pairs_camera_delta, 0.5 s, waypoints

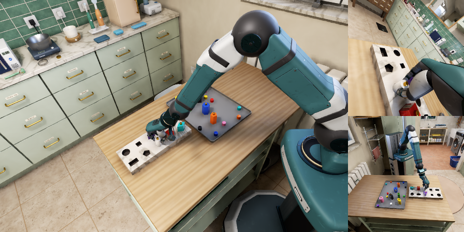R -73 105 912, 9 66 75, -94 -18 28, 10, tips 16 28 124, 16 64 125, 6 44 66. Base. Camera 1550, -9 -69 -72

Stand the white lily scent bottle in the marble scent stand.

position x=+1 y=+5 z=+6 rotation rx=+0.0 ry=-0.1 rz=+0.0 grip=-10 thumb thumb_x=+1 thumb_y=+6 thumb_z=-1 index index_x=+0 index_y=-5 index_z=-1 middle middle_x=+0 middle_y=+0 middle_z=+0 | base forward=+0 left=+0 turn_left=+0.0
